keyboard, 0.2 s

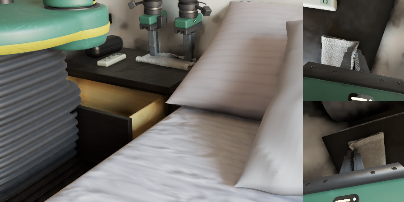R 128 386 1404, 4 100 7, -56 8 -82, 5. L 9 387 1482, 4 100 7, 56 -8 82, 13. Base. Camera 570, 0 37 93, 100 1 0

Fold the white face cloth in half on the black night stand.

R> z31 L> z23
